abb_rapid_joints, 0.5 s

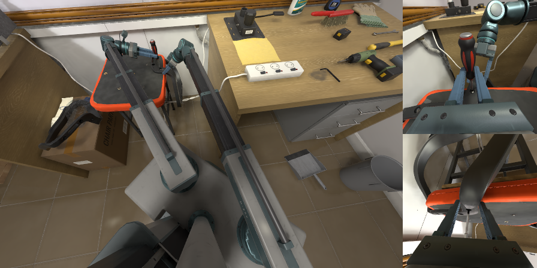R joints -54 233 238 36 -66 -65, 507 692 592, -21 64 -74, -94 -35 -4, 47. L joints 69 185 185 69 -112 82, 490 732 690, 67 -66 -33, -70 -71 0, 20. Torso joints 281. Camera 12 40 1211, 36 27 -89, 59 -81 0
T_ROB_R: MoveAbsJ [-54.5,232.7,237.9,36.0,-66.3,-64.6], vmax, fine, tool0;
T_ROB_R: g_MoveTo 46.9;
T_ROB_L: MoveAbsJ [68.7,185.2,185.3,69.4,-111.9,81.7], vmax, fine, tool0;
T_ROB_L: g_MoveTo 20.0;
Set_torso [280.6];

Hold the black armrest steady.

T_ROB_R: MoveAbsJ [-54.5,232.4,237.5,35.7,-65.8,-63.5], vmax, fine, tool0;
T_ROB_R: g_MoveTo 37.9;
T_ROB_L: MoveAbsJ [67.6,85.5,85.6,68.6,-62.1,100.5], vmax, fine, tool0;
T_ROB_L: g_MoveTo 0.0;
